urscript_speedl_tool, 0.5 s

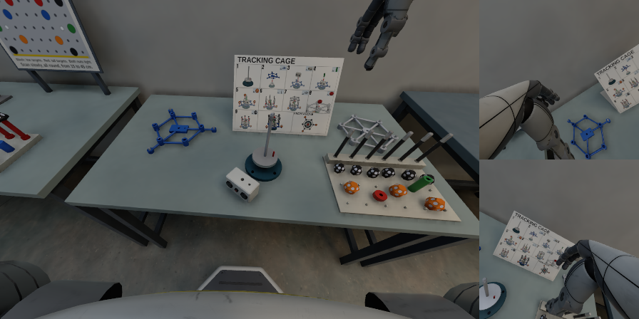R 249 121 382, -8 100 2, 21 -1 98, 71, tips 11 7 134, 26 94 136, 6 94 135, -11 43 72. L -229 37 503, 0 100 0, -3 0 -100, 104, tips 9 10 133, 25 -112 135, 6 -113 135, -11 -113 131. Base. Camera 1287, 0 77 64, 100 0 0

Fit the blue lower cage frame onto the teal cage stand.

speedl(in_tool([0.105, -0.126, 0.170, -0.05, 0.15, 0.35]), a=5) # right
rq_move(87) # right
set_thumb([0.000, 0.000, 0.000]) # right
set_index([0.000, 0.000, 0.000]) # right
set_middle([0.002, 0.002, 0.000]) # right
set_ring([0.000, 0.000, 0.000]) # right
speedl(in_tool([0.000, 0.000, 0.000, 0.00, 0.00, 0.00]), a=5) # left
rq_move(0) # left
set_thumb([0.000, 0.000, 0.000]) # left
set_index([0.000, 0.000, 0.000]) # left
set_middle([0.000, 0.000, 0.000]) # left
set_ring([0.000, 0.000, 0.000]) # left
set_base([0.000, 0.000, 0.000])
